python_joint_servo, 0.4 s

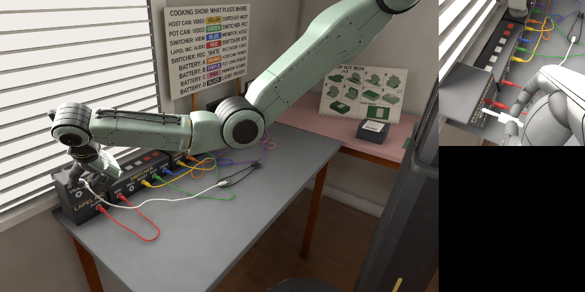R joints -44 41 60 -26 -99 151, 648 400 170, 48 31 -82, -12 -91 -41, 0, tips 23 42 129, 25 67 131, 8 55 75, -14 53 67. Torso joints 740. Base. Camera 24 727 635, 46 -75 -48, -85 -53 1
arm.servo_j([-0.776, 0.715, 1.050, -0.456, -1.730, 2.630])
arm.gripper.move(0.000)
arm.move_thumb(0.023, 0.042, 0.129)
arm.move_index(0.025, 0.067, 0.131)
arm.move_middle(0.008, 0.055, 0.075)
arm.move_ring(-0.014, 0.053, 0.067)
torso.move(0.740)
base.move(0.000, 0.000, 0.000)

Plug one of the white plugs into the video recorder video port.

arm.servo_j([-0.776, 0.717, 1.062, -0.457, -1.744, 2.623])
arm.move_thumb(0.024, 0.052, 0.124)
arm.move_index(0.026, 0.057, 0.125)
arm.move_ring(-0.014, 0.052, 0.066)
torso.move(0.693)
